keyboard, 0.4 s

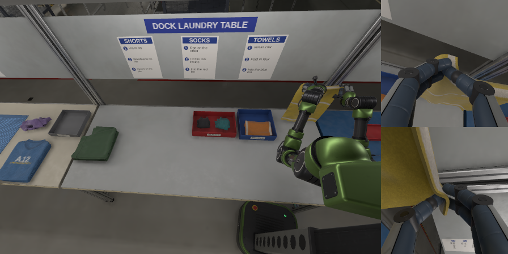R 931 812 813, 25 9 96, 3 -100 8, 0, tips 0 -6 146, 12 6 148, -12 5 147. L 720 808 834, 13 51 85, 96 -26 1, 0, tips 0 5 145, 12 1 144, -12 -8 146. Base. Camera 1248, -4 83 55, 100 5 0

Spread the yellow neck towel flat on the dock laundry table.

-
